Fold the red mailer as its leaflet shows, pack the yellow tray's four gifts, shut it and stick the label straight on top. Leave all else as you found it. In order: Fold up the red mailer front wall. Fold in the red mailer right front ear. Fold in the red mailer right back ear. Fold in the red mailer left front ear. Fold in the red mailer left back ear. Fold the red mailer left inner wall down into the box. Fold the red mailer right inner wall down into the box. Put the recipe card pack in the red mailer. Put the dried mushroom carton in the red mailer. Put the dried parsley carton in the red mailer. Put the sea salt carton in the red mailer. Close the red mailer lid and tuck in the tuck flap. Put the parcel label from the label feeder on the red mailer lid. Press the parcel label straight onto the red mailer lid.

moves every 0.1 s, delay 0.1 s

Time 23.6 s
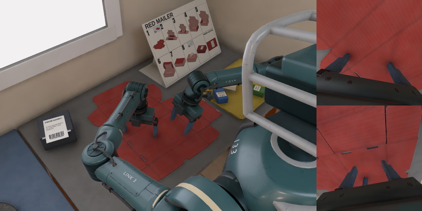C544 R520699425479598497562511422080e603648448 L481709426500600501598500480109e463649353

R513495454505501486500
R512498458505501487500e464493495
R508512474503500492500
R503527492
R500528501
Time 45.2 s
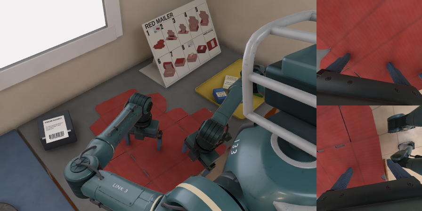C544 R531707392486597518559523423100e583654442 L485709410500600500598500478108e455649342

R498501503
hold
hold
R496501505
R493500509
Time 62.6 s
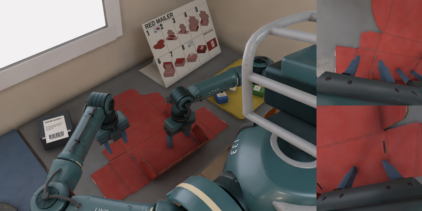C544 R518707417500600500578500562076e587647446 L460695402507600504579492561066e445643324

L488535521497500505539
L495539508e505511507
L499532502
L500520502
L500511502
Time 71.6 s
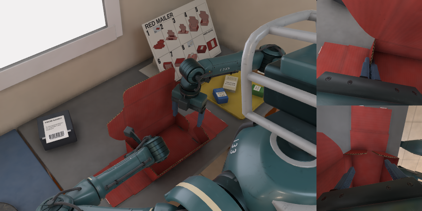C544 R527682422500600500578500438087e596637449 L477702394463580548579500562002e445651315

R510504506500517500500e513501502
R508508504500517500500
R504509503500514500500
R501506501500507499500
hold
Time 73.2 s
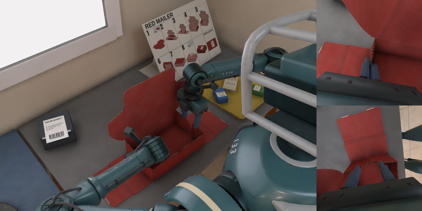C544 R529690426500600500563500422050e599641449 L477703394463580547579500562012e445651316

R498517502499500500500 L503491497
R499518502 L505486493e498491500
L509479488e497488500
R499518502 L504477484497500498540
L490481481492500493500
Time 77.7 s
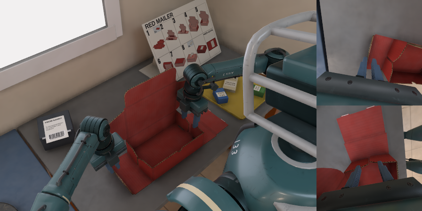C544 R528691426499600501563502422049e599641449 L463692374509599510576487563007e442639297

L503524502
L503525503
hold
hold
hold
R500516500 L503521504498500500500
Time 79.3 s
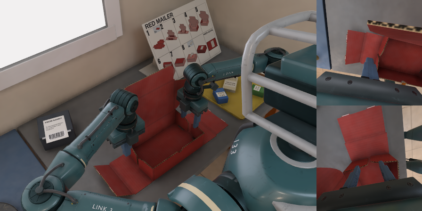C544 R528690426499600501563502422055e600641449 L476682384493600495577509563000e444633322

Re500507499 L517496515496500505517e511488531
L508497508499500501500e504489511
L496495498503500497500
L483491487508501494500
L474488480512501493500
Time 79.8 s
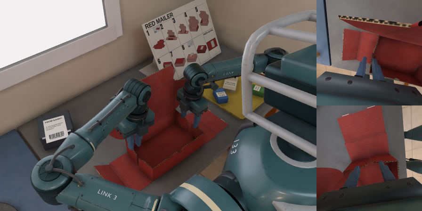C544 R528690426498600501563502422055e600641449 L476677384494600500577505563017e444630323

L469490476513501493500
L467495476513502494540
L467502477513502494540
L467509478513501494540
L468517481513501494540
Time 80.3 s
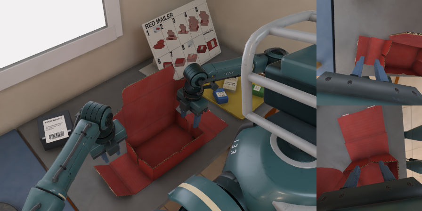C544 R528690426498600502563502422055e600641449 L458677371506597525578480559043e443633287

L471520484512501494533
L481513490507501496500
L493505497
L499502502500500500500
hold
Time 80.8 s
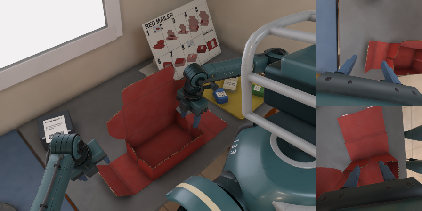C544 R528690426498600501563502422055e600641449 L452681367510593534578471556072e447635274

L499501501
L500502501499500501496
L504508504493499501500
L509515507487499502492
L511518509484499503500e490502539
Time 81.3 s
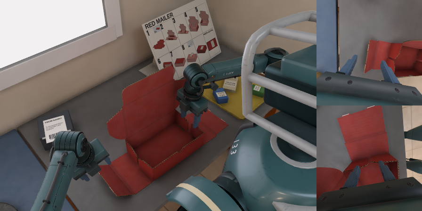C544 R528690426498600501563502422055e600641449 L454684368508596525578478559064e444636280

L511518508484498503500e492502540
L509522507487499502500e495505533
L506527505490499501500e497506523
L504532503e500509515
L502532503499500499484
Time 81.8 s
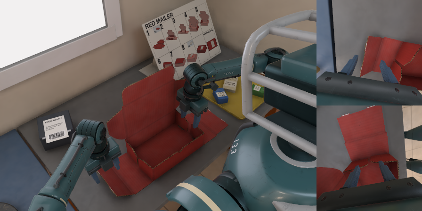C544 R528690426498600501563502422055e600641449 L459697371505600504577494563063e442639295

L503518504504500495500
L506499507508500491471
L508489508509500489500
L508490507508501489478
L507494507502500497500
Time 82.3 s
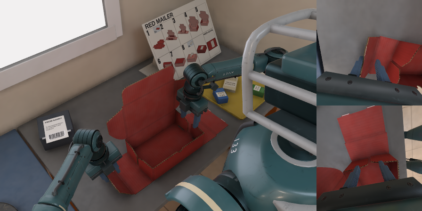C544 R528690426498600501563502422055e600640449 L462698373520597516575474561026e443641291

L505497506496500505484
L504500505494500508500
L502502504495500506500
L501503503497500503500
L500502502
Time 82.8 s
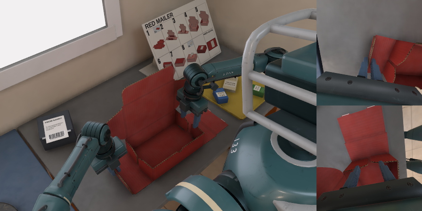C544 R528690426498600501563502422055e600640449 L464698375511599509576486563010e442640297

hold
L500501501499500500490
hold
L500502501500500500500
L499502501
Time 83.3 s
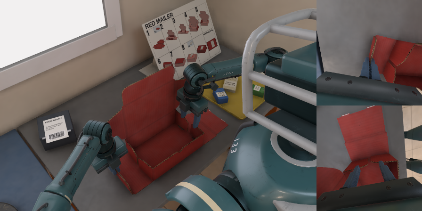C544 R528690426498600501563502422055e600640449 L464698375511599509576486563002e442640298

hold
hold
L499503501500500500514
L499505501499500500507
L500510501
L501515502
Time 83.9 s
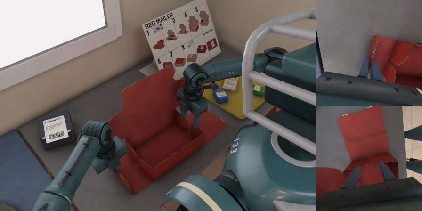C544 R528690426498600501563502422055e600640449 L464698375511599509576486563008e442641298

L501514502500501500492
L500504502
hold
hold
L499499500
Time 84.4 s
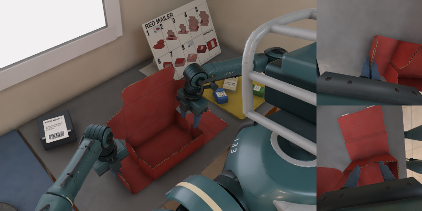C544 R528690426498600501563502422055e600640449 L465701376511599509577485563002e442642298

L499495501499500501500
L500490501498500502500
L501486503497500503500
L503483504496500505500
L506482506496500505500e499490518
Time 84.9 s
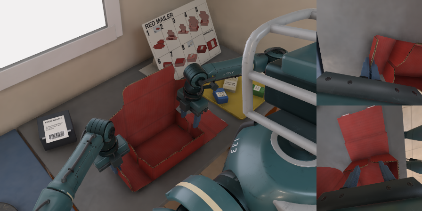C544 R528690426498600502563502422055e600640449 L466695376507600506577491564002e442640302

L508482508496501505500e499488519
L511482510496501504500
L514484512496501505500
L516486513496500505500
L517488515496500504500
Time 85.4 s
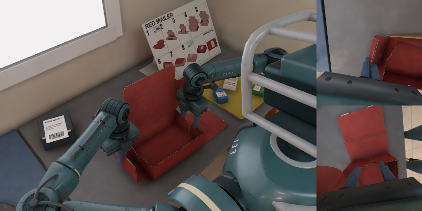C544 R528690426498600501563502422055e599641449 L471686381496600497577505564002e442634315

L519490516497501504500
L519493516496501505500
L519496516496501505500
L514497512498501502514
L505497505502501498510
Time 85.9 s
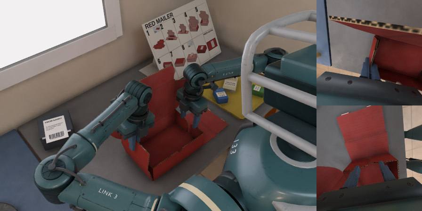C544 R528690426498600501563502422055e600641449 L481681389488599490576515563008e447631331

L498497499503500497513
L495495498502500497500
L490492494504501496500
L480488484509501495500
L472488477513501494500
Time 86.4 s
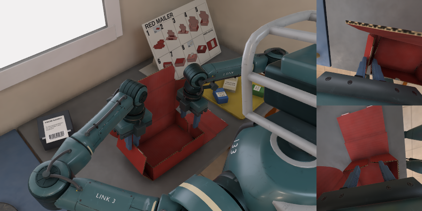C544 R528690426498600501563502423055e600641449 L474676383495600502578502563017e443631320

L469491476513502494500
L468498477513502494540e498503436
L467506478513501494540e504505436
L467513479513501493540e509506438
L468519482513502493540
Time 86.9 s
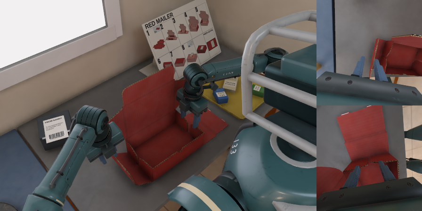C544 R528690426498600501563502423055e600641449 L458677371506597525578480559036e443634284

L475517487510501496536
L488509494
L497502500501500500500
hold
hold
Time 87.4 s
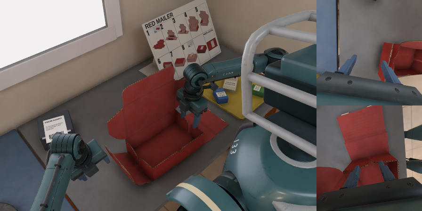C544 R528690426498600501563502423055e600641449 L452681367510593534578472556072e447635274

hold
L500501502
L501500502
hold
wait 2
L504512507505502495500
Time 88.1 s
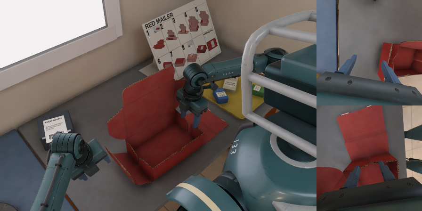C544 R528690426498600501563502423055e600641449 L452681367509593534578472556072e446635274

L509521513511503490500
L513519516513504488500
L517509519514504489500
L521502522514504490500
L524499525514505490500
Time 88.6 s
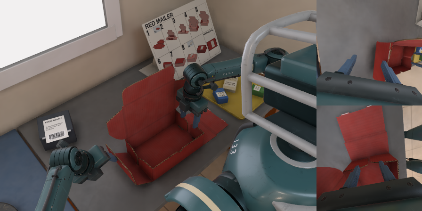C544 R528690426498600501563502423055e600641449 L460687376529579554574446540072e447638272

L526500527513505490500
L526504527512505491503
L525507526510504495503
L524508524507501500493e496508518
L521509521504499505500e495502517
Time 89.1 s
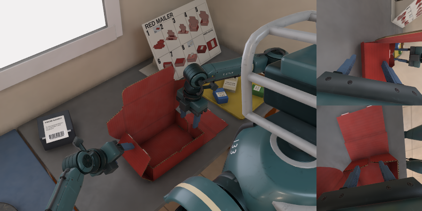C544 R528690426498600501563502423055e600641449 L473689389542563565569431523075e445644280

L516509518502498509494e496502519
L511507513498495512500
L507505508495493514500
L504505506494492515500
L502505505494492514500
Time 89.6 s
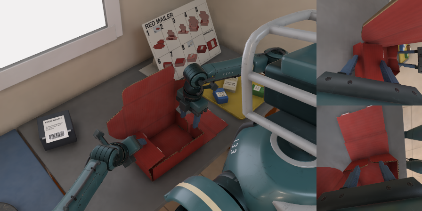C544 R528690426498600501563502423055e600641449 L481692395524571566579446529064e443644290

L501502504496495509500
L499501502498498503503
hold
hold
L499502502500500500495
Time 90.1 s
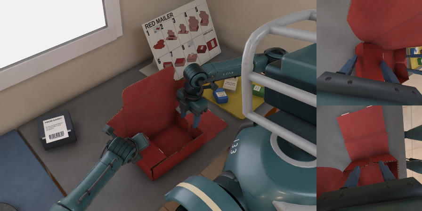C544 R528690426498600501563502423055e600641449 L481692396512576564582456536068e443644294

hold
hold
L500501501
hold
L500502501499499501497
L500505501497497505507
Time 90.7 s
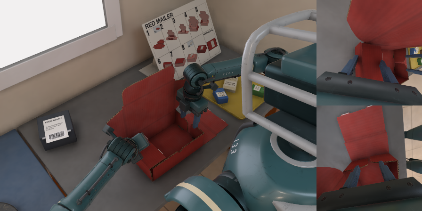C544 R528690426498600501563502423055e600641449 L481692396511576564582456537061e443645294

L501507502496496508507
L501508502495495509500
L501508501494493510490
L499509499492492511490e500501527
L499509497491491511490
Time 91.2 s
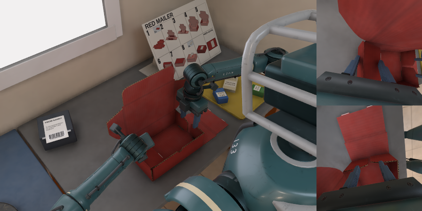C544 R528690426498600501563502423055e600641449 L482695396493581558584473548048e443646305

L498509497490491512500
L498509496490491512492
L496510496490491511500
L496511496492493509493
L496512497495496506500
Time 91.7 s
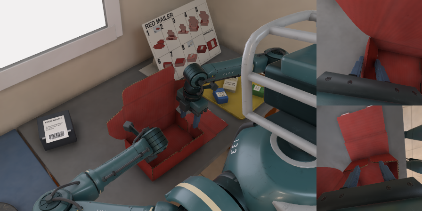C544 R528690426498600501563502423055e600641449 L481700394466585539577501564028e445648321

L494516496497498502490
L494515497
L496514499498500500490
L497512500498500500489
L499512501499500500492
